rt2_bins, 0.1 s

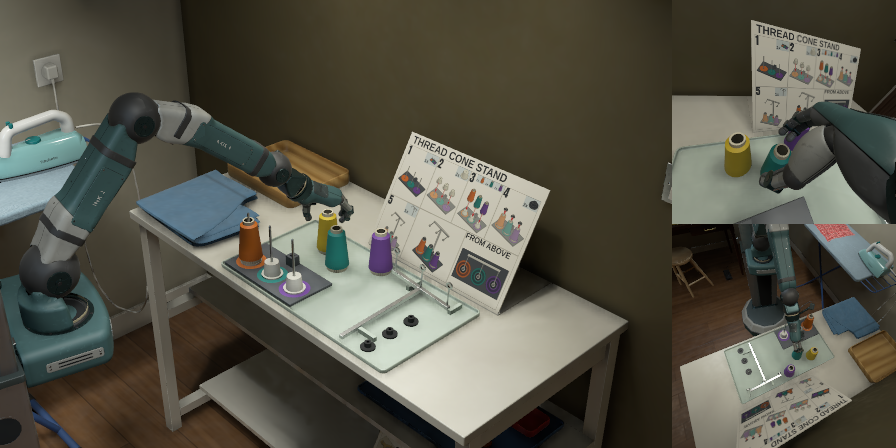R 713 84 147, 18 40 -90, 90 -44 -1, 62, tips 15 8 124, 24 85 125, 6 85 125. Base. Camera -206 -1654 1274, 41 76 -50, 87 -49 -1

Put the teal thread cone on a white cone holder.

0 133 125 127 128 128 127 90 128 128 128 128 128 128 128 128 128 128 128 128
